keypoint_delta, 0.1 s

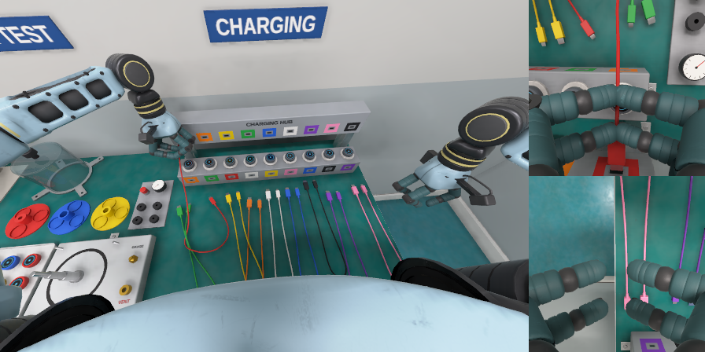R 380 411 186, 2 98 -20, -99 0 -10, 14, tips 19 -15 109, 19 15 109, -19 15 109, -19 -15 109. L -248 404 324, 12 97 -22, -99 10 -9, 0, tips 19 4 108, 19 -5 108, -19 -6 109, -19 6 109. Base. Head -6 57. Camera 1330, 0 84 54, 100 0 0

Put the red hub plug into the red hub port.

R500500500505500500496500499t500500500i500500500m500500500r500500500 L500499507499501500499501500t500488489i500518481m500520479r500480479
